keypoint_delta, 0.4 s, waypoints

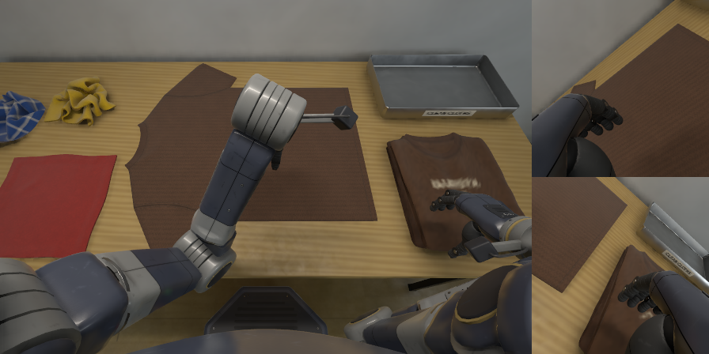R 364 512 172, 0 100 0, 0 0 100, 82, tips 15 -2 124, 21 94 126, 4 96 125, -12 96 122, -28 96 106. L 17 429 324, 0 100 0, 0 0 -100, 82, tips 15 2 124, 21 -94 126, 4 -96 125, -12 -96 122, -28 -96 106. Base. Head 0 60. Camera 1449, 0 87 50, 100 0 0

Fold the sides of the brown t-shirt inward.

R488500510501500536501500466t500520500i500482500m500481500r500481500l501481503 L440519485500499535500499465t500480500i500518500m500519500r500519500l501519503 B500500500 E500500
